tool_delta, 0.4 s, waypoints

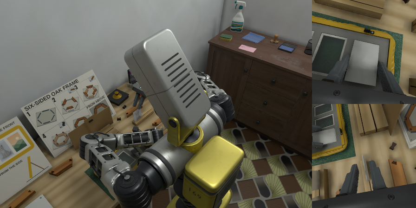R -135 896 969, -37 80 -47, -74 4 67, 24. L -124 973 742, -49 79 36, 63 4 77, 59. Base. Camera 1014, -2 67 74, 100 3 0

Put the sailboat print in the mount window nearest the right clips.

R485499522500500500476 L499499503495502497514 B500500500
